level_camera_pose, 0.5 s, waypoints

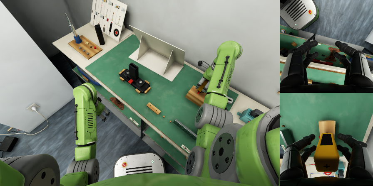R 372 637 426, -2 100 0, 66 1 75, 58, tips 18 -37 147, 18 37 147, -18 37 146, -18 -37 146. L -235 736 280, 0 100 0, -89 0 46, 46, tips 18 31 147, 18 -31 147, -18 -31 147, -18 31 146. Base. Camera 814, 0 86 50, 100 0 0
R593659356498600500566501575058t500500500i500500500m500500500r500500500 L441684320500600500411500546046t500500500i500500500m500500500r500500500 B500500500

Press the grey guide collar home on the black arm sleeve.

R593641356498600500566501575056t500501500i500499500m500499500r500501500 Li500499500m500499500r500501500
